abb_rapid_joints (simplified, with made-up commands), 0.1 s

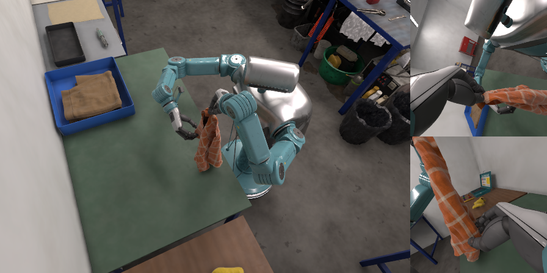R joints 95 31 -65 94 128 -58 25, 470 33 1020, -70 54 -47, 62 79 0, 19, tips 16 27 124, 21 61 126, 4 61 125. L joints 133 28 -51 76 128 -100 -46, 448 100 1237, 31 -21 -93, 43 90 -6, 0, tips 15 -44 124, 23 -52 126, 6 -45 123. Torso joints 151. Base. Camera 774 582 1977, -29 -45 -84, -90 43 8
T_ROB_R: MoveAbsJ [95.5,30.8,-64.9,94.3,128.0,-58.3,25.2], v10, fine, tool0;
T_ROB_R: g_MoveTo 19.0;
T_ROB_R: Set_thumb [15.7,27.2,124.2];
T_ROB_R: Set_index [21.0,61.0,125.6];
T_ROB_R: Set_middle [4.3,61.4,125.5];
T_ROB_L: MoveAbsJ [132.9,28.4,-50.6,76.3,127.6,-100.3,-45.6], v10, fine, tool0;
T_ROB_L: g_MoveTo 0.0;
T_ROB_L: Set_thumb [14.9,-43.6,124.4];
T_ROB_L: Set_index [22.8,-51.8,126.2];
T_ROB_L: Set_middle [5.9,-44.6,123.0];
Set_torso [151.4];
Set_base [0.0,0.0,0.0];

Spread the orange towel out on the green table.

T_ROB_R: g_MoveTo 10.7;
T_ROB_R: Set_thumb [14.7,31.2,124.2];
T_ROB_R: Set_index [21.0,55.0,125.6];
T_ROB_R: Set_middle [4.3,56.4,125.5];
T_ROB_L: g_MoveTo 0.5;
T_ROB_L: Set_thumb [19.5,-75.6,107.0];
T_ROB_L: Set_index [18.6,-27.5,113.3];
T_ROB_L: Set_middle [5.0,-37.7,118.8];
